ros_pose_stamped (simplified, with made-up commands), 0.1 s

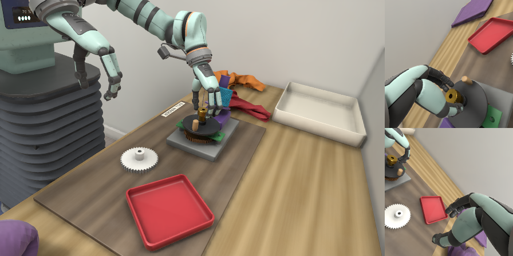R 490 -172 974, 0 0 -100, 100 3 0, 47, tips 13 10 105, 18 69 105, 4 69 105. L 593 62 871, 0 0 -100, -92 39 0, 36, tips 13 -15 104, 19 -63 106, 3 -63 106. Base. Camera 791 -440 1141, -34 78 -52, 88 46 11
right_pose: {position: {x: 0.4898, y: -0.1717, z: 0.9742}, orientation: {x: -0.696, y: -0.718, z: 0.001, w: 0.001}}
right_gripper: {position: 0.0466}
right_thumb: {thumb_x: 0.0129, thumb_y: 0.0097, thumb_z: 0.1045}
right_index: {index_x: 0.0177, index_y: 0.0686, index_z: 0.1055}
right_middle: {middle_x: 0.0035, middle_y: 0.0690, middle_z: 0.1051}
left_pose: {position: {x: 0.5926, y: 0.0622, z: 0.8707}, orientation: {x: 0.553, y: -0.833, z: 0.001, w: 0.001}}
left_gripper: {position: 0.0359}
left_thumb: {thumb_x: 0.0127, thumb_y: -0.0146, thumb_z: 0.1043}
left_index: {index_x: 0.0188, index_y: -0.0632, index_z: 0.1056}
left_middle: {middle_x: 0.0030, middle_y: -0.0630, middle_z: 0.1056}
base: {forward: 0.0000, left: 0.0000, turn_left: 0.000}

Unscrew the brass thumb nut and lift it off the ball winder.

right_pose: {position: {x: 0.4899, y: -0.1717, z: 0.9741}, orientation: {x: -0.696, y: -0.718, z: 0.002, w: 0.001}}
right_thumb: {thumb_x: 0.0128, thumb_y: 0.0096, thumb_z: 0.1045}
right_index: {index_x: 0.0177, index_y: 0.0693, index_z: 0.1055}
right_middle: {middle_x: 0.0035, middle_y: 0.0696, middle_z: 0.1054}
left_pose: {position: {x: 0.5994, y: 0.0599, z: 0.8751}, orientation: {x: 0.550, y: -0.835, z: 0.000, w: 0.001}}
left_gripper: {position: 0.0370}
left_thumb: {thumb_x: 0.0128, thumb_y: -0.0141, thumb_z: 0.1044}
left_index: {index_x: 0.0184, index_y: -0.0637, index_z: 0.1055}
left_middle: {middle_x: 0.0033, middle_y: -0.0642, middle_z: 0.1056}
